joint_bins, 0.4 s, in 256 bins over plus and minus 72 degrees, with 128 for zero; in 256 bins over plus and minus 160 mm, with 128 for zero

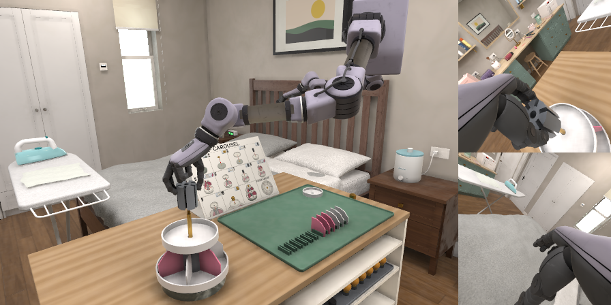R joints -23 54 126 19 -51 44, 438 -412 345, 19 2 -98, 98 -7 19, 96, tips 15 -12 123, 26 105 124, 5 106 125, -16 106 122, -40 102 103. L joints 3 56 75 39 -51 30, 455 710 291, 0 0 -100, -81 -58 0, 49, tips 15 -15 124, 23 -79 125, 5 -78 125, -12 -43 56, -28 -40 51. Torso joints 679. Base. Camera 28 1397 603, 38 -89 -26, -92 -39 -4

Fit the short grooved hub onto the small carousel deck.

128 128 128 128 128 128 255 128 128 128 128 128 128 128 128 128 128 128 128 128 128 128 129 126 126 126 130 126 90 128 128 128 128 128 128 128 128 128 128 128 128 128 128 128 128 128 128 128
